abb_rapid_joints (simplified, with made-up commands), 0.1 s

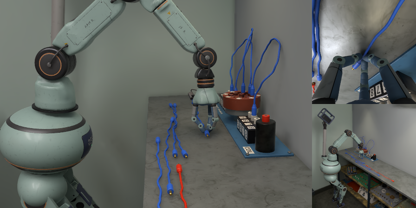R joints 5 36 98 -12 38 4, 505 -82 17, 1 -14 -99, 100 1 1, 0, tips 0 -13 146, 4 3 146, -5 4 141. Torso joints 276. Base. Camera 331 -1282 432, 0 97 -25, 100 -1 -5
MoveAbsJ [5.3,36.1,97.9,-11.6,37.6,3.6], v10, fine, tool0;
g_MoveTo 0.1;
Set_thumb [0.0,-13.3,145.7];
Set_index [3.5,2.8,146.1];
Set_middle [-4.8,4.2,141.0];
Set_torso [275.8];
Set_base [0.0,0.0,0.0];

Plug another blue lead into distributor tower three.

MoveAbsJ [5.3,33.7,98.7,-11.1,38.1,3.4], v100, fine, tool0;
g_MoveTo 35.2;
Set_thumb [0.0,15.2,126.2];
Set_index [-30.5,-17.7,110.6];
Set_middle [18.7,-10.3,119.5];
